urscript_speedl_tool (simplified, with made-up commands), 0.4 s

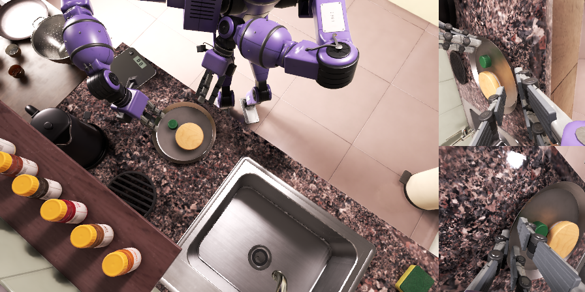R -234 937 383, 39 92 -7, 85 -39 -35, 9. L -55 903 464, -38 74 -55, 35 67 66, 23. Camera 1888, 0 96 29, 100 0 0

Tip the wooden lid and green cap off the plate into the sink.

right: speedl(in_tool([-0.002, 0.002, -0.007, 0.02, 0.05, 0.02]), a=5)
right: rq_move(255)
left: speedl(in_tool([0.000, -0.001, 0.002, 0.00, 0.00, 0.00]), a=5)
left: rq_move(209)
